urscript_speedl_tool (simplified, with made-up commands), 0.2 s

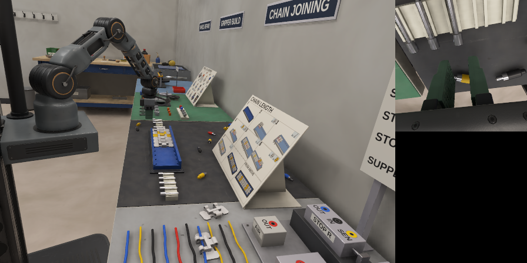R -232 398 1327, 0 100 0, 19 0 -98, 21. Base. Camera 456, 3 33 94, 100 -8 0

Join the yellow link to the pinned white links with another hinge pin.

speedl(in_tool([0.014, 0.003, 0.018, 0.00, 0.00, 0.00]), a=5)
rq_move(199)
set_base([0.000, 0.000, 0.00])
